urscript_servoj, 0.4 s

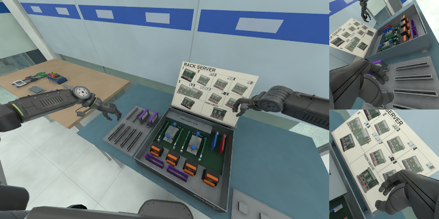R joints 111 70 -121 108 66 -49 49, 542 -334 216, 0 0 -100, 100 0 0, 18, tips 13 24 104, 20 54 106, 5 55 105, -8 34 55, -18 33 50. L joints 92 66 -112 85 132 -55 -76, 505 323 148, 0 -1 -100, -25 97 -1, 25, tips 13 -21 104, 20 -58 105, 6 -59 105, -8 -34 56, -18 -33 50. Torso joints 770. Base. Camera 133 5 636, 69 6 -72, 8 -100 0
servoj([1.9378, 1.2187, -2.1102, 1.8895, 1.1439, -0.8639, 0.8570]) # right
rq_move(198) # right
set_thumb([0.013, 0.024, 0.104]) # right
set_index([0.020, 0.054, 0.106]) # right
set_middle([0.005, 0.055, 0.105]) # right
set_ring([-0.008, 0.034, 0.055]) # right
set_little([-0.018, 0.033, 0.050]) # right
servoj([1.6112, 1.1519, -1.9510, 1.4751, 2.2992, -0.9634, -1.3325]) # left
rq_move(175) # left
set_thumb([0.013, -0.021, 0.104]) # left
set_index([0.020, -0.058, 0.105]) # left
set_middle([0.006, -0.059, 0.105]) # left
set_ring([-0.008, -0.034, 0.056]) # left
set_little([-0.018, -0.033, 0.050]) # left
set_torso([0.770])
set_base([0.000, 0.000, 0.0000])

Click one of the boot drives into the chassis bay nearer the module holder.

servoj([1.9364, 1.2168, -2.1105, 1.8864, 1.1449, -0.8625, 0.8561]) # right
rq_move(199) # right
set_thumb([0.013, 0.023, 0.104]) # right
set_middle([0.005, 0.055, 0.106]) # right
set_ring([-0.009, 0.034, 0.055]) # right
servoj([1.6110, 1.1488, -1.9520, 1.4725, 2.2975, -0.9643, -1.3306]) # left
set_thumb([0.013, -0.020, 0.104]) # left
set_ring([-0.009, -0.033, 0.056]) # left
set_base([-0.009, 0.084, -0.2165])
